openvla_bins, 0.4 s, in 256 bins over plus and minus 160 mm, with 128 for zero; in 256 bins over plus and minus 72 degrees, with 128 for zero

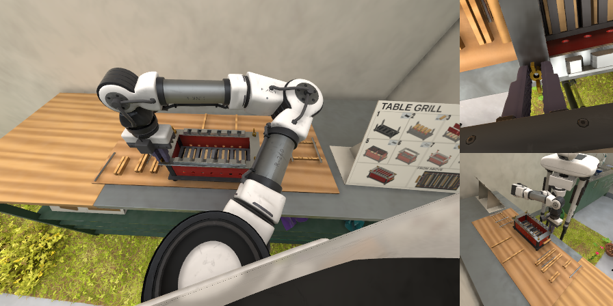R -207 14 476, 0 60 80, 100 4 -3, 13. Base. Head -16 53. Camera 535, 0 -60 -80

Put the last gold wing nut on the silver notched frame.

128 128 128 128 162 174 0 128 128 128 128 128
